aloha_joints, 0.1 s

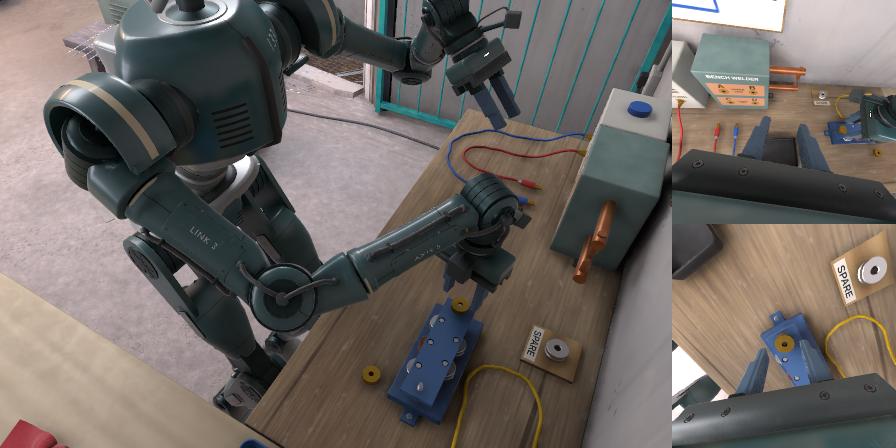R joints 63 3 -58 71 53 -106 160, 512 2 96, 0 0 -100, 97 -25 0, 44. L joints 39 48 -13 133 -127 101 33, 461 250 280, 69 -14 -71, -20 -98 0, 38. Torso joints 373. Base. Camera 596 -517 768, -37 59 -72, 86 52 -2
[0.681, 0.832, -0.229, 2.326, -2.222, 1.760, 0.576, 0.34, 1.092, 0.048, -1.019, 1.234, 0.922, -1.845, 2.784, 0.40, 0.373, 0.000, 0.000, 0.000]

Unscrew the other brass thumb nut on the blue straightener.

[0.681, 0.832, -0.229, 2.326, -2.222, 1.760, 0.576, 0.34, 1.093, 0.048, -1.019, 1.235, 0.921, -1.845, 2.785, 0.40, 0.373, 0.000, 0.000, 0.000]
